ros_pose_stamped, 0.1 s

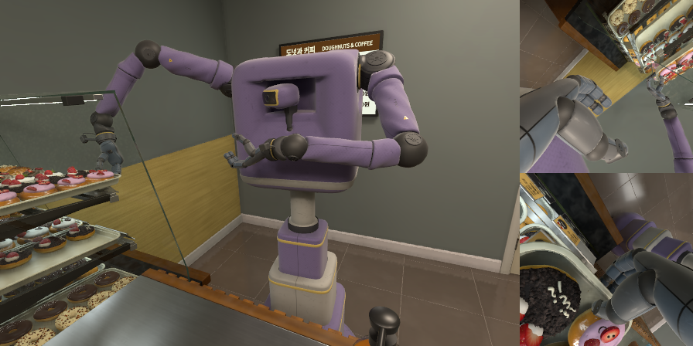R 410 -587 1169, 80 29 -53, -60 25 -76, 16, tips 17 24 106, 26 56 107, 7 56 107. L 302 -139 1253, -13 -88 46, 11 45 89, 54, tips 17 -5 106, 26 -75 107, 7 -75 107. Camera 1048 269 1422, -88 -38 -29, -38 92 -6
right_pose: {position: {x: 0.4096, y: -0.5871, z: 1.1690}, orientation: {x: -0.586, y: 0.649, z: -0.183, w: 0.449}}
right_gripper: {position: 0.0159}
right_thumb: {thumb_x: 0.0169, thumb_y: 0.0243, thumb_z: 0.1059}
right_index: {index_x: 0.0263, index_y: 0.0558, index_z: 0.1068}
right_middle: {middle_x: 0.0072, middle_y: 0.0558, middle_z: 0.1068}
left_pose: {position: {x: 0.3019, y: -0.1390, z: 1.2534}, orientation: {x: 0.517, y: -0.027, z: -0.082, w: 0.851}}
left_gripper: {position: 0.0540}
left_thumb: {thumb_x: 0.0168, thumb_y: -0.0054, thumb_z: 0.1057}
left_index: {index_x: 0.0263, index_y: -0.0750, index_z: 0.1065}
left_middle: {middle_x: 0.0072, middle_y: -0.0750, middle_z: 0.1065}

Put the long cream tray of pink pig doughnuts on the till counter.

right_pose: {position: {x: 0.4119, y: -0.5857, z: 1.1673}, orientation: {x: -0.586, y: 0.649, z: -0.183, w: 0.450}}
right_gripper: {position: 0.0086}
right_thumb: {thumb_x: 0.0169, thumb_y: 0.0293, thumb_z: 0.1059}
right_index: {index_x: 0.0263, index_y: 0.0548, index_z: 0.1067}
right_middle: {middle_x: 0.0072, middle_y: 0.0498, middle_z: 0.1067}
left_pose: {position: {x: 0.3014, y: -0.1392, z: 1.2534}, orientation: {x: 0.517, y: -0.027, z: -0.082, w: 0.851}}
left_gripper: {position: 0.0542}
left_thumb: {thumb_x: 0.0169, thumb_y: -0.0050, thumb_z: 0.1057}
left_index: {index_x: 0.0263, index_y: -0.0745, index_z: 0.1067}
left_middle: {middle_x: 0.0072, middle_y: -0.0750, middle_z: 0.1067}
